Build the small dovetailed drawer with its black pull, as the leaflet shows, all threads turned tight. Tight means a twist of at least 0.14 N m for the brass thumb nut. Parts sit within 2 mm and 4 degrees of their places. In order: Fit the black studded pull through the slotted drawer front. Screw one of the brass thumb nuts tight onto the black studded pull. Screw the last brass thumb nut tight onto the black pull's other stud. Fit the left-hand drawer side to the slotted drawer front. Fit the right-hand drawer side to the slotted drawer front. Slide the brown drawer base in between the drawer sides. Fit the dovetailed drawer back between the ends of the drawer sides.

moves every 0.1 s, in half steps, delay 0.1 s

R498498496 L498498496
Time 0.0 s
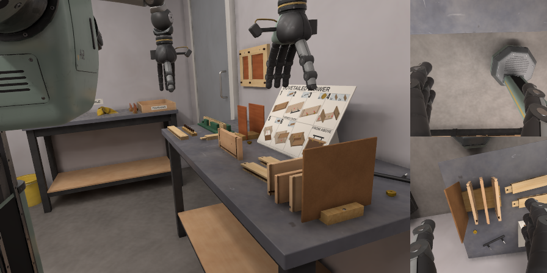C513 R551507408501600500479500598126t500425645i523574647m500574647r477574647e514420343 L467508503501600501522500402126t500576645i523426647m500426647r477426647e394418500

Ri500503499r500503499
Ri500511495r500511495
Ri500517491r500517491
Ri500521487r500521487 L498498499
Ri500517489r500517489
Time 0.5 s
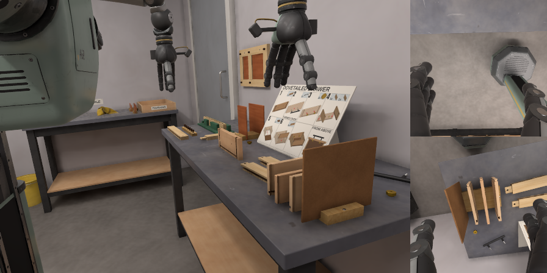C513 R551507408500600500479500598126t500425645i523586641m500574647r477586641e514420343 L467508503500600500522500402126t500576645i523426647m500426647r477426647e394418500

Ri500511492r500511492
Ri500508494r500508494
hold
hold
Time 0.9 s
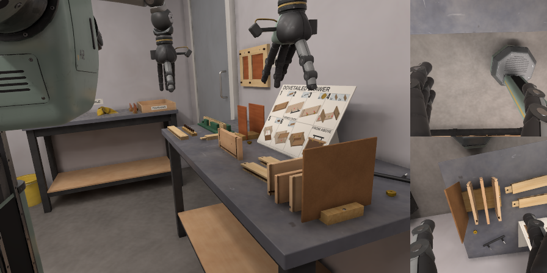C513 R551507408500600500479500598126t500424645i523601630m500574647r477601630e514420343 L467508503500600500522500402126t500576645i523426647m500426647r477426647e394418500

Rt500504500m500496500
R498494499t500507500m500493500
Rt500510500m500490500
R498496496t500511500m500490500
Rt500509500m500490500
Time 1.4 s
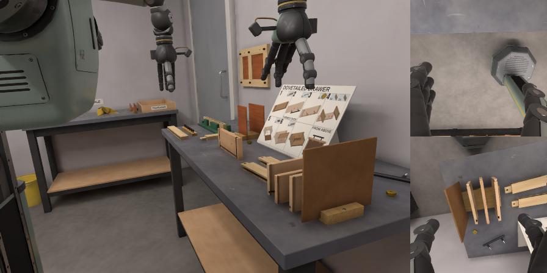C513 R551507408500600500478500598114t500433645i523603629m500565647r477603629e514420343 L467508503500600500522500402126t500576645i523426647m500426647r477426647e394418500

Rt500508499m500490499
Rt500506499m500489499
Rt500506500m500489500
Rt500507500m500489499
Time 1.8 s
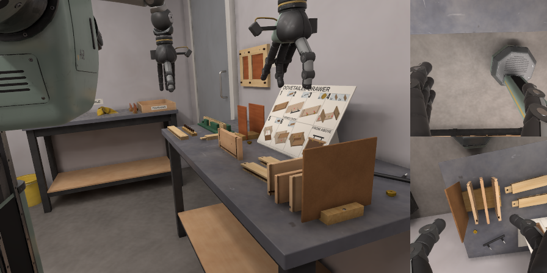C513 R551507408500600500479500598092t500442645i523603629m500552646r477603629e514420343 L467508503500600500522500402126t500576645i523426647m500426647r477426647e394418500

R496496495t500508500m500489494
Rt500509500m500489489
Rt500509499m500489486
Rt500509496m500490490
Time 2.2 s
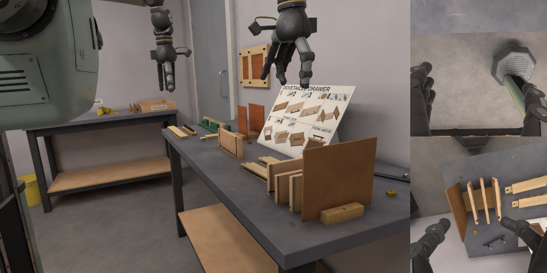C513 R551506408500600500478500598069t500450645i523603629m500537639r477603629e514420342 L467508503500600500522500402126t500576645i523426647m500426647r477426647e394418500

Rt500509493m500490494
Rt500509490m500490498
R498502496t500509487m500494499 L498500496
R498512496t500509490m500495500e501516503 L498512496e503514502
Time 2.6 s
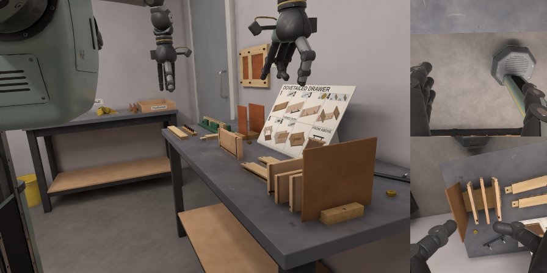C513 R551506408500600500479500598046t500461638i523603629m500525631r477603629e514420342 L467508503500600500522500402126t500576645i523426647m500426647r477426647e394418500

R498528496t500509494m500496500e500532504 L499528497e503532502
R498544499t500508498e501546506 L499544497e505544503
R498550499t500507500e504550505 L498550499e506546506
R499546497t500506500e502546504 L497546498e505544503
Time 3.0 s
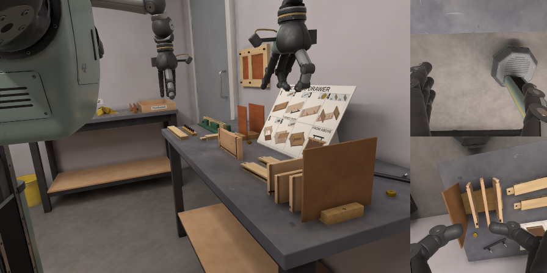C513 R551514408500600500479500598031t500472629i523603629m500521631r477603629e514426342 L467516503500600500522500402126t500576645i523426647m500426647r477426647e395424501

R498540496t500502500m500498499e501542503 L498538496e502542501
R498536496t500505498i500498502m500492497r500498502e498540503 L498534496e503540499
R498528496t500501500i500499500m500500501r500499500e495538504 L498526496e502536497
Rt500501500m500499500e497524505 L498514499e502522497
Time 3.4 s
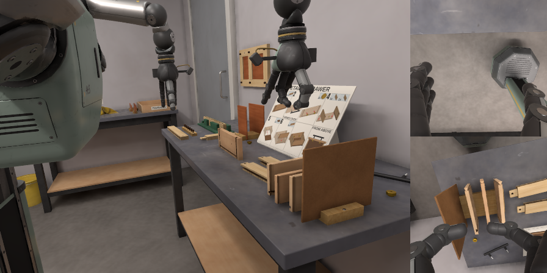C513 R551523408501600500479500598022t500476628i523602629m500517629r477602629e514435342 L467525503500600500522500402126t500576645i523426647m500426647r477426647e395433501

R498500499t500502501i500501499m500504502r500501499
Ri500504496r500504496
Ri500504496m500502500r500504496
Ri500504496m500501500r500504496
hold
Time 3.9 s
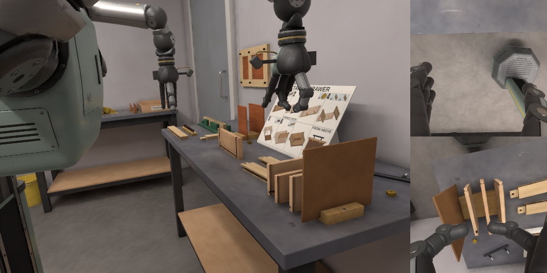C513 R551524408500600500478500598023t500478629i523600632m500520631r477600632e514438342 L467526503501600500522500402126t500576645i523426647m500426647r477426647e394436500

L498498496 B501498505
B503493514
B505487525
B507482535
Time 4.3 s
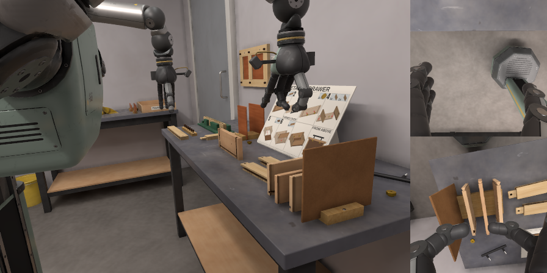C513 R551524410501600500476500597023t500479629i523600632m500520631r477600632e515438343 L465526503501600500524500403126t500576645i523426647m500426647r477426647e393436499

B509478545
B511473554
B513470561
B514467567
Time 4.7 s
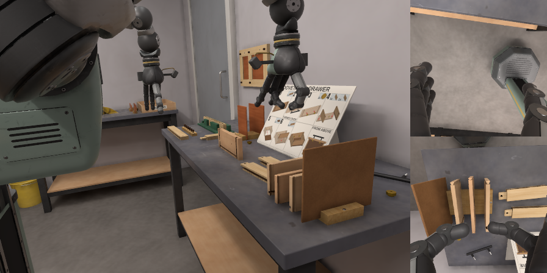C513 R551524420500600500462500593023t500479629i523600632m500520631r477600632e524438348 L452526500500600500538500408126t500576645i523426647m500426647r477426647e383436487

B516465573
B517463576
B517462578
B517462580
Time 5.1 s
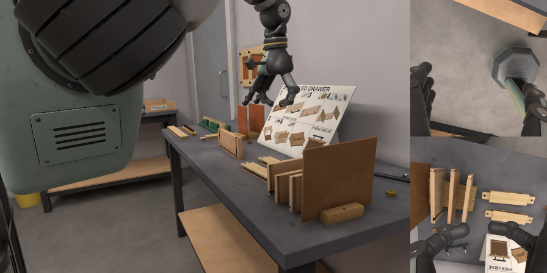C513 R548524436500600500443500582023t500479629i523600632m500520631r477600632e537438359 L434526492500600501558500418126t500576645i523426647m500426647r477426647e369436464

B517462578
B517463576
B515465571
B514468566
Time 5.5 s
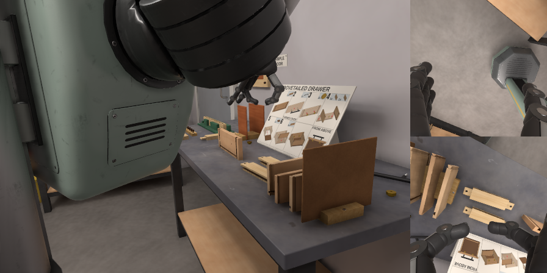C513 R541524451500600500425500566023t500479629i523600632m500520631r477600632e548438375 L417526479500600501575500434126t500576645i523426647m500426647r477426647e360436437

B512472559
B511475553
B509479543
B507483533
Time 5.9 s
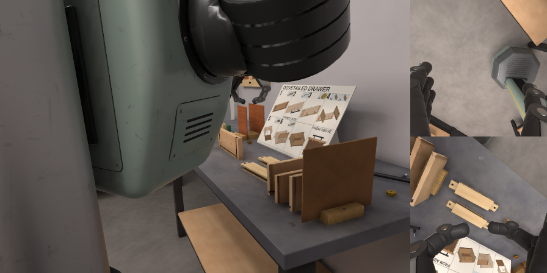C513 R533524461500600500415500552023t500479629i523600632m500520631r477600632e554438388 L406526467500600501585500448126t500576645i523426647m500426647r477426647e358436414

B504488523
B502494512
hold
hold
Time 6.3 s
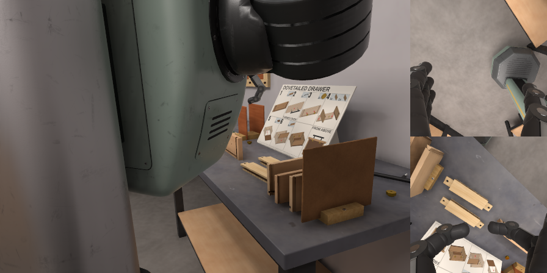C513 R531524464500600500412500547023t500479629i523600632m500520631r477600632e556438393 L404526462500600501588500453126t500576645i523426647m500426647r477426647e358436405

hold
hold
hold
hold
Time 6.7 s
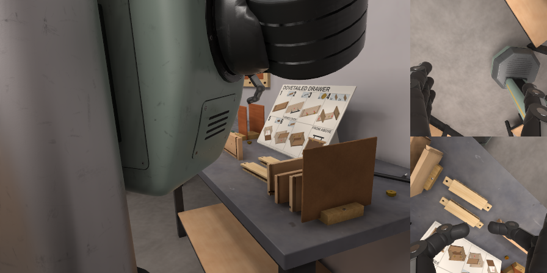C513 R530524464500600500412500547023t500479629i523600632m500520631r477600632e556438393 L403526463500600501588500453126t500576645i523426647m500426647r477426647e358436405

hold
hold
R527510490500490500500
R556524484500478500500
R584536480500468502500
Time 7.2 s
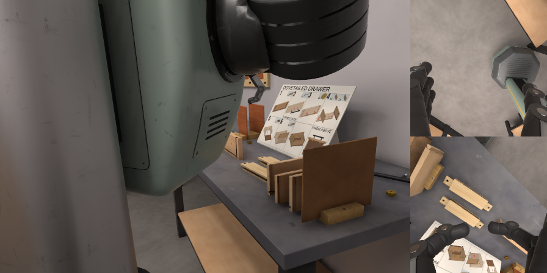C513 R532525464501600500411501545023t500479629i523600632m500520631r477600632e558438393 L403526463500600501588500453126t500576645i523426647m500426647r477426647e358436405

R602542478498464502500
R606546475498462502500
R602546478500462502500
R604546477500462502500e562540483
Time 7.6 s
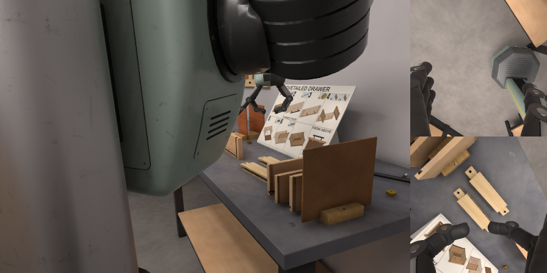C513 R553534459499600499402499520023t500479629i523600632m500520631r477600632e570440388 L404526463500600501588500453126t500576645i523426647m500426647r477426647e358436405

R604546479500464502500e565554487
R604550479500464502500e555552486
R606550479500464502500e547550487
R604548479500464502500e539548490
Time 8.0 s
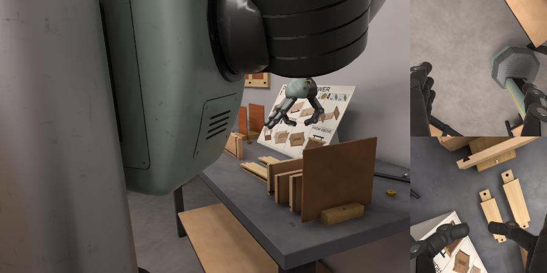C513 R575545455498600499400498493023t500479629i523600632m500520631r477600632e583450384 L404526463500600501588500453126t500576645i523426647m500426647r477426647e358436405

R602546482502464500500e533548493
R602550480502464500500e529550494
R602550476500464502500e524552497
R603554473500464502500e520556499
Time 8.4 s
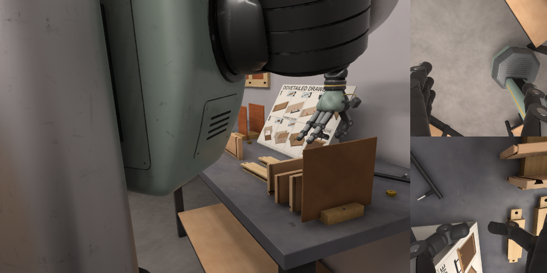C513 R598556451497600498406496466023t500479629i523600632m500520631r477600632e591460382 L403526463500600501588500453126t500576645i523426647m500426647r477426647e358436405

R597554472500466502500e515558504
R593554471500468500500e509558507
R585554472502468500500e503560510
R559552477502476500500e497554510
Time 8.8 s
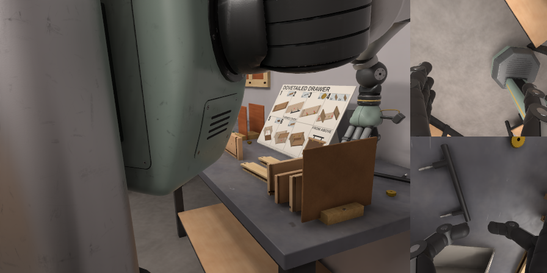C513 R619568446496600496418495444023t500479629i523600632m500520631r477600632e595472382 L404526463500600501588500453126t500576645i523426647m500426647r477426647e358436405

R535542487502488500500e495544511
R513524492500494500500
hold
R498498498
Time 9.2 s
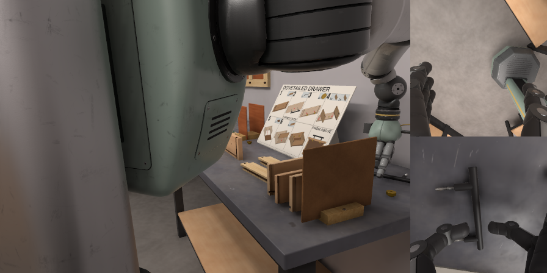C513 R629577443496600496425494434023t500479629i523600632m500520631r477600632e595481383 L404526463500600501588500453126t500576645i523426647m500426647r477426647e358436405

hold
hold
hold
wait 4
R499514494i500502498m500499500r500502498
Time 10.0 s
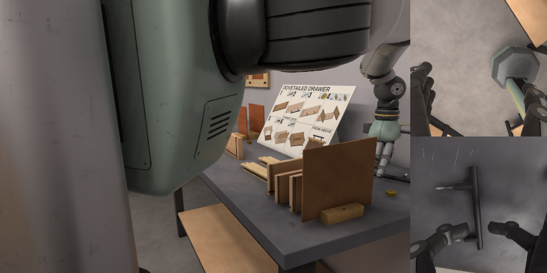C513 R629577443496600496425494434023t500479629i523600632m500520631r477600632e595481384 L404526463500600501588500453126t500576645i523426647m500426647r477426647e358436405

R501528492502502500500
R501530492e502528500
R501522496e497530506
R499518496
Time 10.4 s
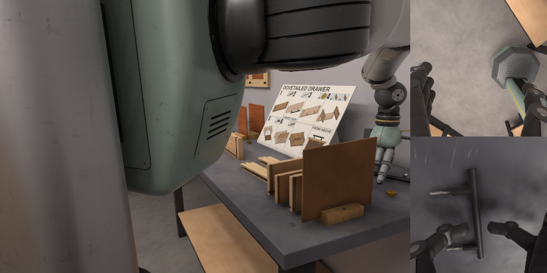C513 R629582442496600497425495435022t500479629i523599632m500519631r477599632e595484383 L404526463500600501588500453126t500576645i523426647m500426647r477426647e358436405

R497516496i500502498r500502498
R498506498
Rt500500501
Rt500501501i500505496m500498500r500505496
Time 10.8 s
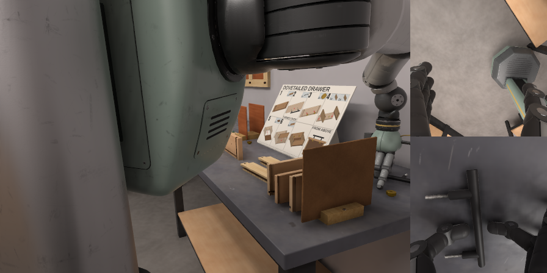C513 R629584442496600497424495435022t500479628i523598633m500519631r477598633e595487383 L403526462500600501588500453126t500576645i523426647m500426647r477426647e358436405

Rt500504501m500495500
hold
Rm500495500
Rt500503501m500495500
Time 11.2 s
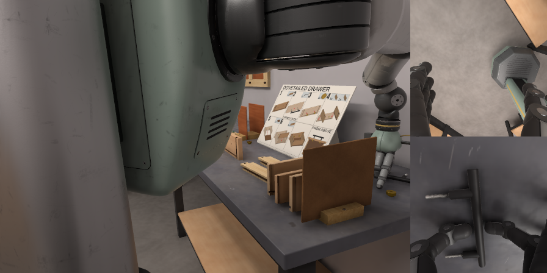C513 R629584442496600497425496435014t500482628i523601631m500515631r477601631e595487383 L404526463500600501588500453126t500576645i523426647m500426647r477426647e358436405

Rm500495500
Rt500503501m500495500
Rt500503501m500499500
Rt500499500i500501499m500498498r500501499
Rt500501499i500498501m500495497r500498501
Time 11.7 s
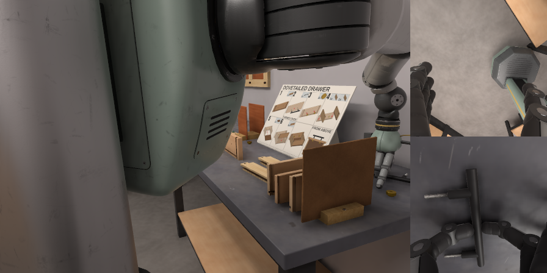C513 R629584442496600497425496435008t500485629i523601630m500511631r477601630e595487383 L403526463500600501588500453126t500576645i523426647m500426647r477426647e358436405

Rt500502498i500494505m500493495r500494505
Ri500492506m500494497r500492506
R497500496t500503499i500494505m500494497r500494505
R497496496i500495503r500495503
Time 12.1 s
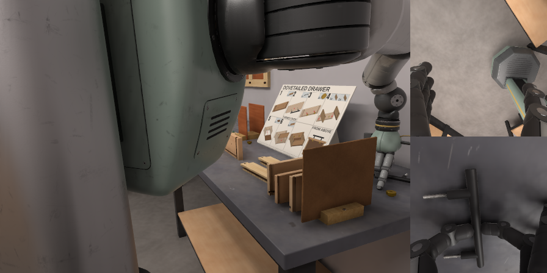C513 R629585442496600497425495435007t500485627i523594636m500509630r477594636e595487383 L404526463500600501588500453126t500576645i523426647m500426647r477426647e358436405

R500494498t500504499i500496503r500496503
R502492498
R502490498i500494504m500494498r500495503
R500486498i500497502r500498501
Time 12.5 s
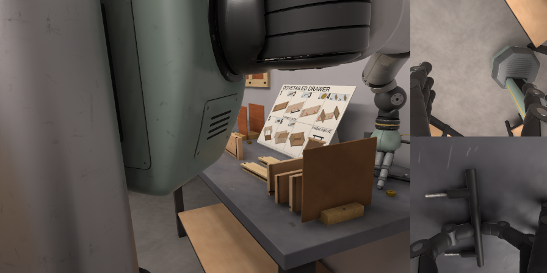C513 R629584442496600497425495435007t500485628i523591639m500509630r477591639e595487383 L404526463500600501588500453126t500576645i523426647m500426647r477426647e358436405

R500484498t500504498m500494497
R500484498t500505498i500499500m500493497r500497502
R497486496r500496503
R497490496i500499501r500496502
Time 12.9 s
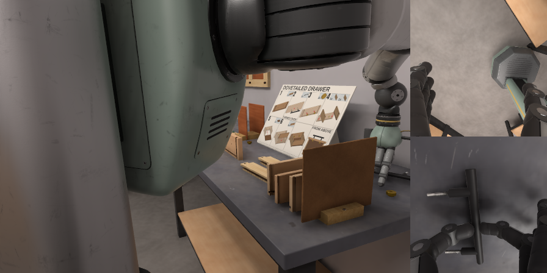C513 R629581442496600497425495434006t500485629i523587641m500508630r477587641e595485383 L404526463500600501588500453126t500576645i523426647m500426647r477426647e358436405

Rt500506497i500496502r500499500
Ri500496502r500503498
Ri500501499
R497494496
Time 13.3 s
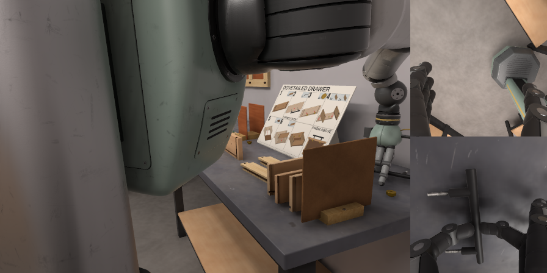C513 R629580442496600497425495434005t500485629i523581645m500508631r477583644e596484382 L404526463500600501588500453126t500576645i523426647m500426647r477426647e358436405

R489476495
R477454493
R456440488
R439434482
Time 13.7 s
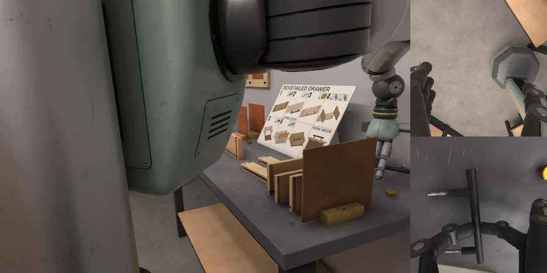C513 R625574441496600497425495435005t500485629i523584643m500508631r477587642e598480380 L404526463500600501588500453126t500576645i523426647m500426647r477426647e358436405

R428436480500502500500
R424442478e510448468
R419454473500506500500e506452473
R417462469500508498500e506460471
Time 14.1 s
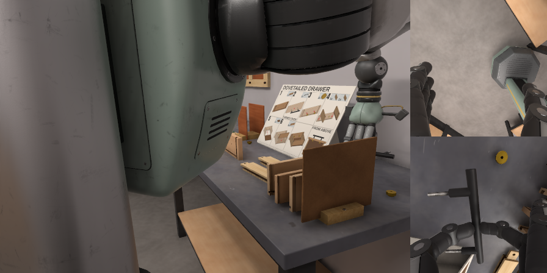C513 R610561437497600497424496436005t500485629i523584643m500508631r477587641e603469370 L404526462500600501588500453126t500576645i523426647m500426647r477426647e358436405

R414470466500510498500e505466475
R414478462500512500500e503476479
R412484462500514500500e504484483
R414486462500514498500e497478490
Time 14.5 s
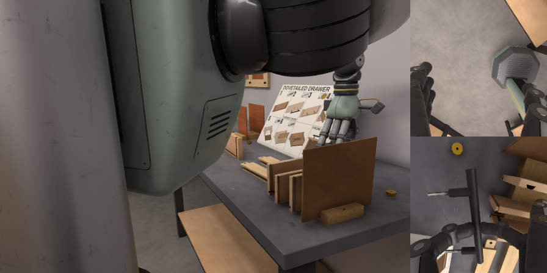C513 R591556430498600498418497442005t500485629i523584643m500508631r477587641e604462363 L404526462500600501588500453126t500576645i523426647m500426647r477426647e358436405

R414488462502516498500e493476495
R414490460502516498500e496486499
R411492458502518498500e495492505
R413494458500520498500e492494513
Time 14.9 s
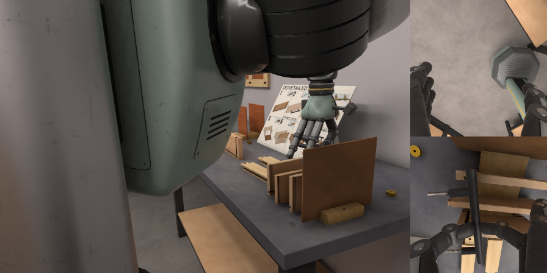C513 R571554422500600499412500452005t500485629i523584643m500508631r477587641e604457361 L403526463500600501588500453126t500576645i523426647m500426647r477426647e358436405

R415494457500520498500e487490520
R417496459502518498500e477472523
R432504465502516500500e475476524
R454512474500512500500t500506496m500494497
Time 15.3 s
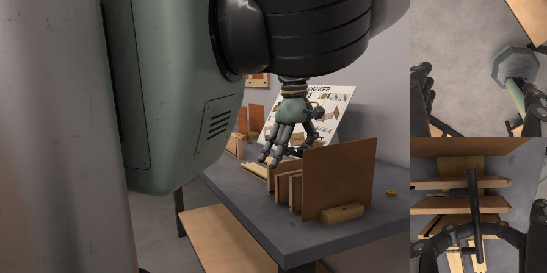C513 R553553414503600500406503465005t500485629i523584643m500509631r477587641e600454365 L404526463500600501588500453126t500576645i523426647m500426647r477426647e358436405

R476510487
hold
hold
hold
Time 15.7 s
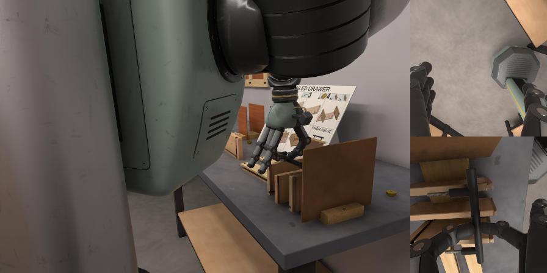C513 R549555412502600500405502469005t500485629i523584643m500509631r477587641e598453368 L404526463500600501588500453126t500576645i523426647m500426647r477426647e358436406

hold
hold
R504510499499500504500
R506520501499500506500
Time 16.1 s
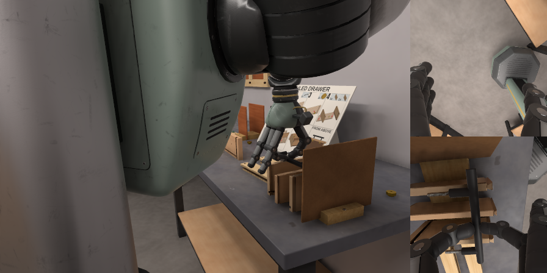C513 R549555412502600500405502469005t500485629i523584643m500509631r477587641e598453368 L403526463500600501588500453126t500576645i523426647m500426647r477426647e358436405

R504518499499500504500
R502512500t500504497i500504498m500495498r500501499
R500506498t500502499i500501499m500498499r500501500
Rt500499500i500499500m500501500
